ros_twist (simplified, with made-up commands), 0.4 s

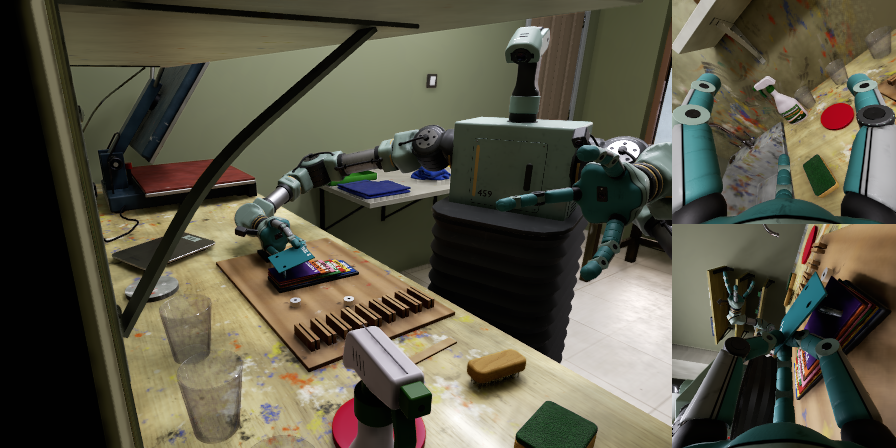R 458 -343 77, 27 96 -3, -24 4 -97, 0, tips 0 -9 146, 6 4 146, -6 4 146. L 541 197 287, 91 -40 -8, -41 -90 -16, 142, tips 0 82 147, 71 -41 147, -71 -41 147. Base. Camera 1116 298 445, -74 -59 -32, -62 78 -1

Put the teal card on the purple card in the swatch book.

right_twist: {linear: {x: 0.000, y: -0.003, z: -0.028}, angular: {x: -0.03, y: 0.01, z: 0.02}}
right_gripper: {position: 0.001}
right_thumb: {thumb_x: 0.000, thumb_y: 0.000, thumb_z: 0.000}
right_index: {index_x: 0.000, index_y: 0.000, index_z: 0.000}
right_middle: {middle_x: 0.000, middle_y: 0.000, middle_z: 0.000}
left_twist: {linear: {x: 0.000, y: 0.000, z: 0.000}, angular: {x: 0.00, y: 0.00, z: 0.00}}
left_gripper: {position: 0.142}
left_thumb: {thumb_x: 0.000, thumb_y: 0.000, thumb_z: 0.000}
left_index: {index_x: 0.000, index_y: 0.000, index_z: 0.000}
left_middle: {middle_x: 0.000, middle_y: 0.000, middle_z: 0.000}
cmd_vel: {linear: {x: 0.000, y: 0.000}, angular: {z: 0.000}}
